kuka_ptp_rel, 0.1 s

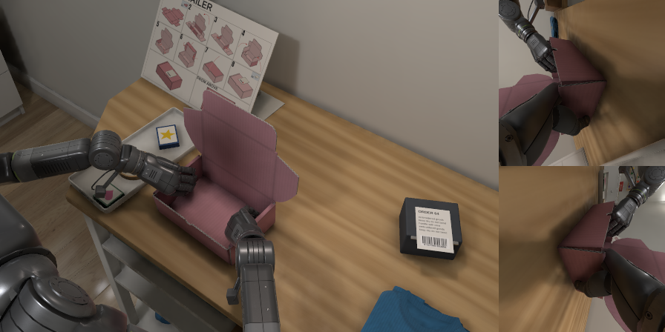R joints 36 48 -61 101 57 -28 -66, 495 -141 29, 72 2 -69, -6 100 -4, 13, tips 16 40 125, 21 69 125, 4 66 124, -12 64 122, -28 66 109. L joints 20 32 -39 104 43 -43 -69, 487 97 28, 73 2 -69, 1 100 3, 7, tips 17 -36 123, 21 -59 125, 4 -57 125, -13 -56 122, -28 -57 109. Torso joints 333. Base. Camera -38 -626 1047, 49 46 -74, 68 -73 -1

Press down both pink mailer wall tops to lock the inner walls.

R: PTP_REL {A1 -0.01, A2 -0.06, A3 -0.08, A4 -0.19, A5 0.13, A6 0.14, A7 -0.18}
R: GRIP(0.0)
L: PTP_REL {A1 0.03, A2 -0.11, A3 -0.05, A4 -0.13, A5 -0.05, A6 0.03, A7 -0.02}
L: GRIP(0.5)
